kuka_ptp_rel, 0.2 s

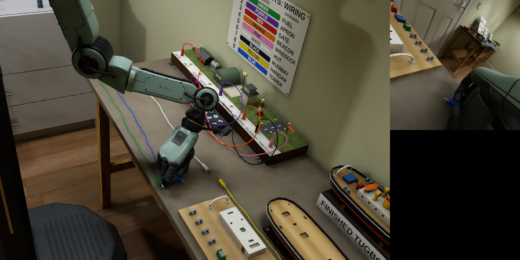R joints 31 12 70 -33 -103 122, 354 -311 6, -4 -2 -100, -91 -42 4, 0, tips 21 43 128, 26 66 130, 8 53 81, -13 49 72. Torso joints 792. Base. Camera -91 -1141 916, 41 69 -60, 89 -44 10

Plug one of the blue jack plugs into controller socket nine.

PTP_REL {A1 -0.29, A2 -0.87, A3 4.99, A4 -0.74, A5 -3.26, A6 -3.76}
SET_index({index_x 0.4, index_y -1.2, index_z -1.2})
SET_middle({middle_x 0.0, middle_y 0.0, middle_z -1.2})
SET_ring({ring_x 0.0, ring_y 0.0, ring_z -1.0})
